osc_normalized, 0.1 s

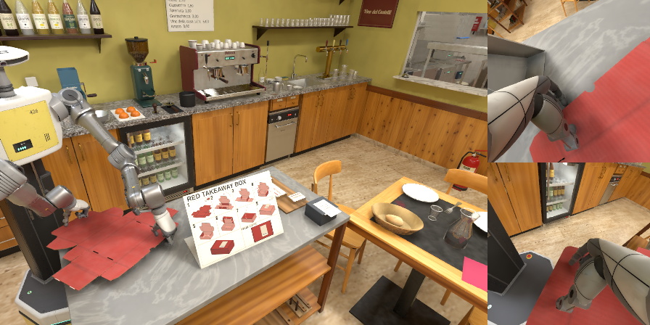R 272 -14 804, -31 -20 -93, 0 98 -21, 50, tips 11 5 134, 16 97 135, 6 47 80, -11 43 71. L 740 57 819, -37 3 -93, -92 8 37, 27, tips 15 -21 122, 17 -80 123, 7 -47 80, -11 -44 71. Base. Camera 1434 -615 1723, -36 79 -49, 90 43 3

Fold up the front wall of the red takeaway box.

[-0.002, 0.002, 0.001, 0.000, 0.000, 0.000, 0.04, 0.000, 0.000, 0.000, 0.000, 0.000, 0.000, 0.000, 0.000, 0.000, 0.000, 0.000, 0.000, -0.040, 0.004, 0.000, 0.000, 0.000, 0.000, 0.49, 0.000, 0.000, 0.000, 0.000, 0.000, 0.000, 0.000, 0.000, 0.000, 0.000, 0.000, 0.000, 0.000, 0.000, 0.000]
